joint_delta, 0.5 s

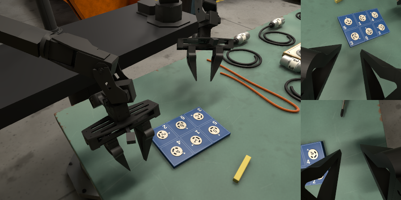R joints 35 44 63 -16 59 -131, 569 -168 53, 34 -5 -94, -13 -99 0, 38. L joints 34 26 96 24 20 148, 516 128 89, 44 -47 -76, -72 -69 1, 38. Camera 786 -318 444, -56 51 -66, 68 73 -2

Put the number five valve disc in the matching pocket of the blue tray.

R500500500500500500499 L498492517512493491500
